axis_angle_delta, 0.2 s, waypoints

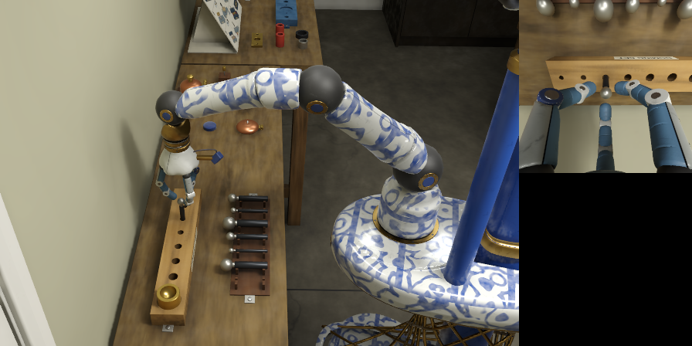R 595 113 121, -1 0 -100, 27 96 -1, 30, tips 0 -23 146, 20 11 147, -20 11 146. Base. Camera 149 1090 1060, 19 -75 -63, -97 -26 1

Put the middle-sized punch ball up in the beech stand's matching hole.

position: -3.5 -0.5 1.1; rotation: -0.47 0.88 0.05 0.8; gripper: 3.0; thumb: 0.0 0.1 0.0; index: 0.0 0.0 0.0; middle: 0.0 0.0 0.0
base: 0.0 0.0 0.0
